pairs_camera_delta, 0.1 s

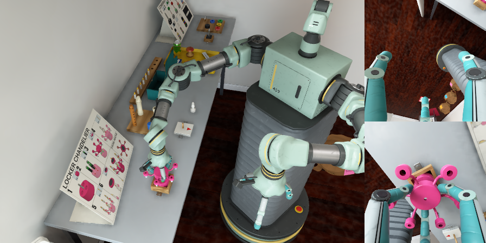R -93 219 1356, 3 69 72, -31 -68 66, 58, tips 0 -36 146, 32 19 146, -33 18 146. L 239 233 922, 3 69 73, -64 -55 54, 142, tips 0 82 147, 71 -41 147, -71 -41 147. Base. Camera 1236, -2 -69 -72

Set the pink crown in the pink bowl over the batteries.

R: position x=+0 y=+4 z=+5 grip=-15 thumb thumb_x=+0 thumb_y=+11 thumb_z=-3 index index_x=-13 index_y=-7 index_z=-4 middle middle_x=+13 middle_y=-9 middle_z=-4 | L: position x=+0 y=+0 z=+0 | base forward=+0 left=+0 turn_left=+0.0
